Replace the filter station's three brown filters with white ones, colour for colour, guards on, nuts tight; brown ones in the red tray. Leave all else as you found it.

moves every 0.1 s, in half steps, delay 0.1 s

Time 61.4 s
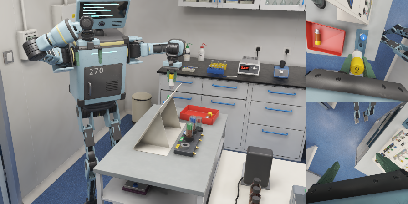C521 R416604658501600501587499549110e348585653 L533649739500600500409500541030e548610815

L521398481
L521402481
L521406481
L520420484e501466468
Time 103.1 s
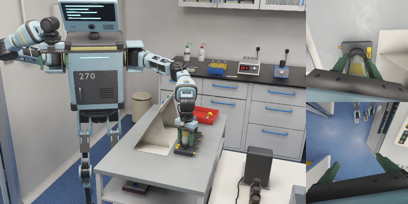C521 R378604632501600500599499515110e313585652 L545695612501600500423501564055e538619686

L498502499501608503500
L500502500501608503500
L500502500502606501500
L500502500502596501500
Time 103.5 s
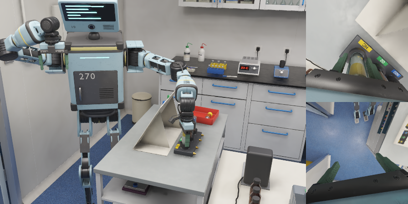C521 R378604632501600500599499515110e313585652 L545696612500600499494501600055e538619687

L498502499502580501500
L498502499502560501500
L499502502502542501500
L499502502502522501500
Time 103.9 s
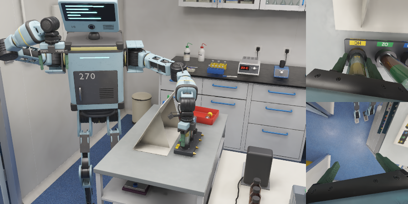C521 R378604633501600500599499515110e313585652 L545696612500600499553501585055e538620687

hold
hold
L498502499502510501500
L498502499500514500500
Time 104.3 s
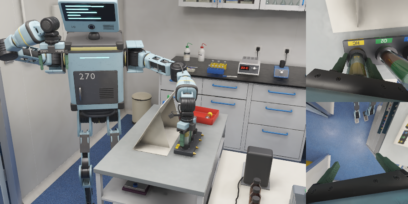C521 R378604632501600500599499515110e313585652 L545696612500600500560501580055e538621686

hold
L500500500500510500500
hold
hold
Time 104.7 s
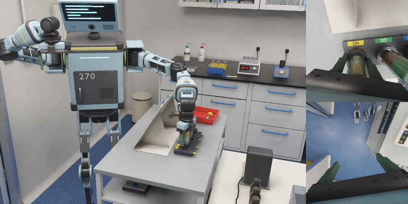C521 R378604632501600500599499515110e313585652 L544696612500600500562500579056e538621687

L500500500500508500511
hold
hold
hold
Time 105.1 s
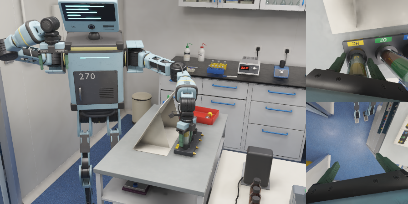C521 R378604632501600500599499515110e313585652 L544696612500600500563500578067e538621686

hold
hold
L500482500
L500458500
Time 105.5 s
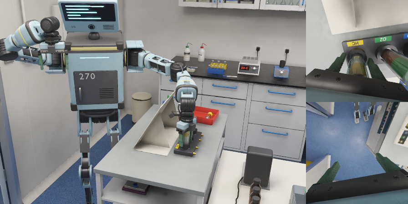C521 R378604632501600500599499515110e313585652 L544696612500600500565500576067e538621687

L500432500
L500420500
L500416500e506456507
L503424503500504500500
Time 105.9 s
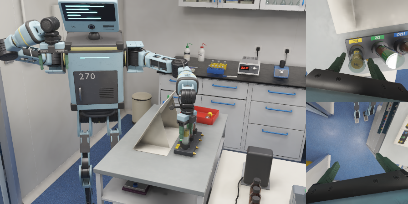C521 R378604633501600500599499515110e313585652 L544680612500600500565501576067e540612689

L519444517500512500500
L534466534502520501500
L542486555502532501500
L539498566500540500500
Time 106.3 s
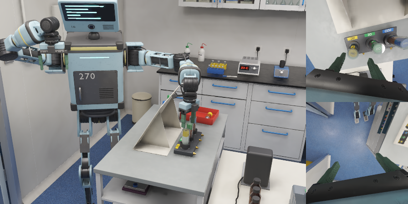C521 R378604632501600501599499515110e313585652 L548670616500600500571500570067e543608693

L516508570500540500500
L493510562500534500500
L487516540500520500500
L493518517502508501500
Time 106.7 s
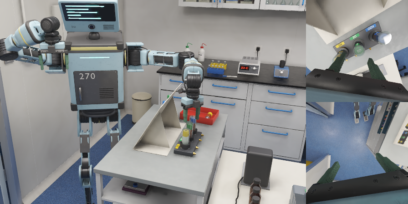C521 R378604633501600500599499515110e313585652 L552670630500600500588500547067e551609708

L498514504
L500506500
L500500500500500500500
hold
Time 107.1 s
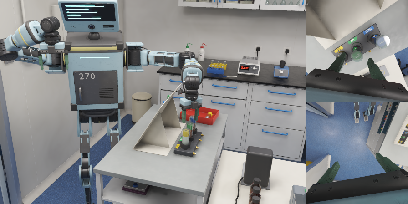C521 R378604632501600501599499515110e313585652 L551673633500600500590500544067e552610709

hold
hold
L500520500
L500542500
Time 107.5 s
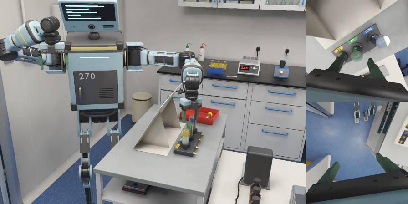C521 R378604632501600500599499515110e313585652 L551673633500600500590500544067e552610709

L500564500
L500576500
L500572500
L500558500
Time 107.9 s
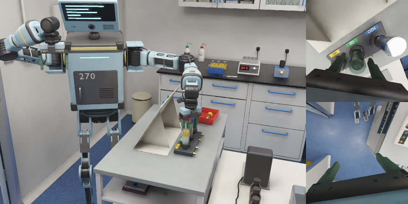C521 R378604632501600501599499515110e313585652 L551688633500600501590500544067e551614708

L500540500e497508492
L499524502e498502495
L500510500
hold
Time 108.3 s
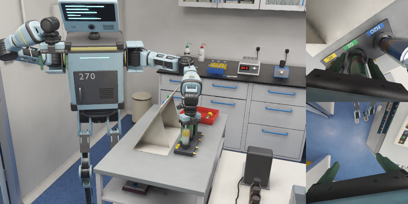C521 R378603632501600500599499515110e313585652 L551696633500600500590500544067e550617706

hold
L500500500500500500480
hold
hold
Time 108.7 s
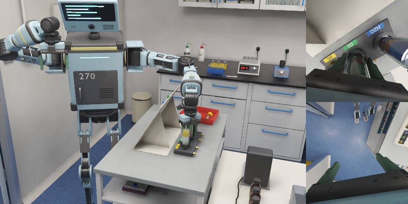C521 R378604632501600501599499515110e313585652 L551696633500600500590500544056e550617706

hold
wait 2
L498500499500452500500
L498500499500406500500
L498500499500386500500
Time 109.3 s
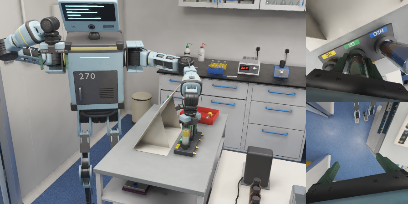C521 R378604632501600500599499515110e313585652 L551696633500600500577500564055e550617706

L500500500501386498500
L500500500501386498500e500494500
L500500500501386498500
L500500500501388498500
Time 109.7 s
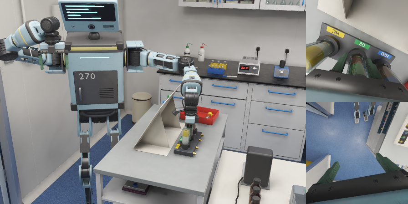C521 R378604632501600501599499515110e313585652 L551696632499600500501500600055e550617706

L500500500501388498500
L500500500501388498500
L499500502501388498500e499494497
L499500502501386498500
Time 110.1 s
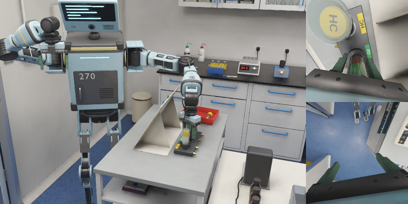C521 R378604632501600500599499515110e313585652 L551696632500600499419500558055e550617706

L499500502501388498500
L499500502501388498500
L499500502501386498500
L499500502503386499500e498492495
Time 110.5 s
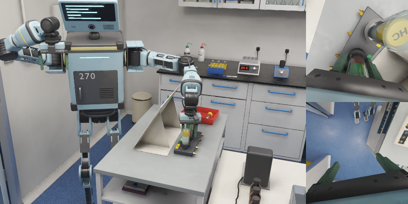C521 R378604632501600501599499515110e313585652 L552696632500600499401500488055e550617706

L499500502503388499500
L497500501501388498500
L497500501503386499500
L497500501503388499500
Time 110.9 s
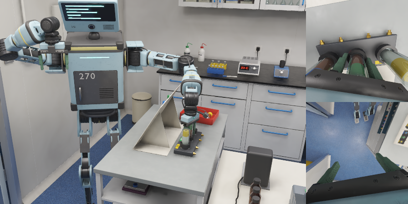C521 R378604632501600501599499515110e313585652 L552696632500600499444499417055e550616706

L497500501503388499500
L497500501503388499500e498494495
L497500501503388499500
L497500501502392501500
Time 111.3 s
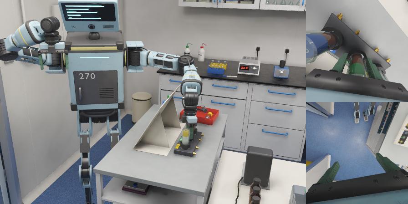C521 R378604632501600500599499515110e313585652 L552696633500600499525499403055e550616706

L497500501502430501500
L497500501502474501511
hold
hold
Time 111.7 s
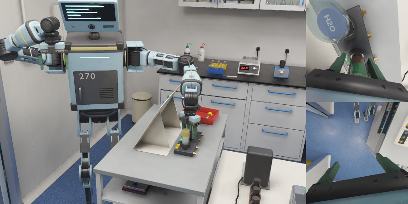C521 R378604632501600500599499515110e313585652 L551696633500600500563500422066e550615706

L501500498500500500500
hold
hold
hold
L500500500500548500500
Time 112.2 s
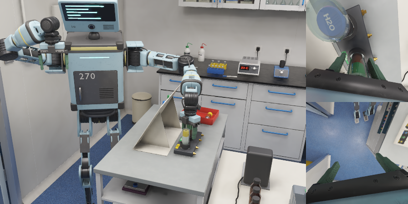C521 R378604632501600500599499515110e313585652 L551695632500600500563500422066e550615706

L500500500500596500500
L502500501500612500500
L500500500499612502500e501496498
L500500500501612503500
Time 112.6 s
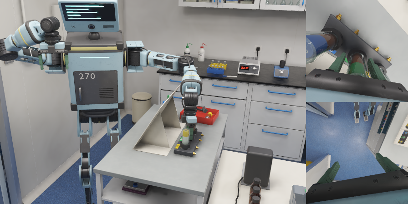C521 R378604632501600500599499515110e313585652 L551696633500600500500500400066e550616706

L500498500500612500500
L500500500500614500500
L500500500500614500500
L501500498499612502500
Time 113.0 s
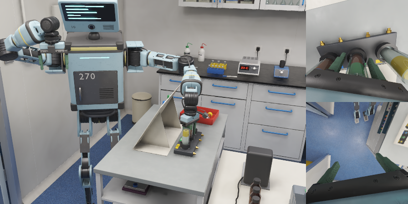C521 R378604632501600500599499515110e313585652 L551695632500600500425500434066e550616706

L500500500499612502500e499496497
L500500500500612500500
L499500497500614500500
L500502500500612500500
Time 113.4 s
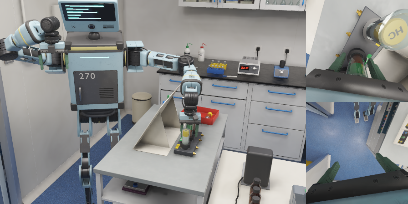C521 R378604632501600500599499515110e313584652 L551695632500600500401500513066e550616706

L500500500499612502500
L502500501501614503500
L502500501502614501500e499498497
L500500500500614500500
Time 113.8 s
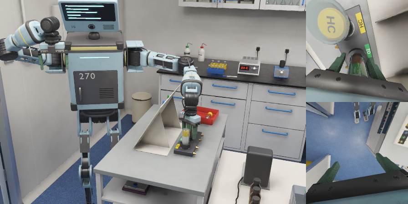C521 R378604632501600500599499515110e313585652 L552696632500600500446500584066e550617706

L498500499499612502500
L500500500499612502500
L500500500500612500500
L500500500500614500500e499496497
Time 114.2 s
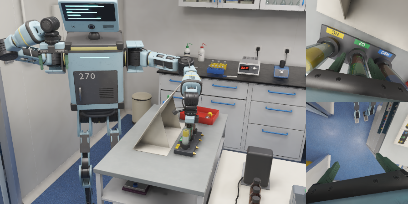C521 R378604632501600500599499515110e313585652 L552695632500600500527500596066e550617706

L500500500502606501500
L501498498500566500500
L500502500500522500480
hold
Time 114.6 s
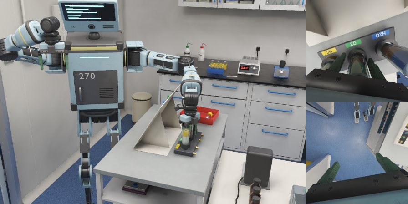C521 R378604632501600501599499515110e313585652 L551695632500600500578500563066e550617706

L500500500500500500500
hold
L498500499500492500500
L498500499500452500500
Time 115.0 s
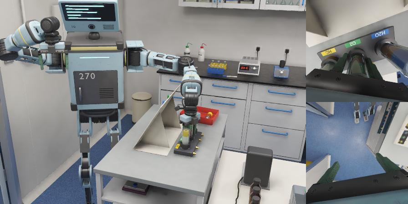C521 R378604632501600500599499515110e313585652 L552696632500600500577500563055e550617706

L498500499500410500500
L498500499500390500500
L498500499500388500500e501494498
L498500499500386500500
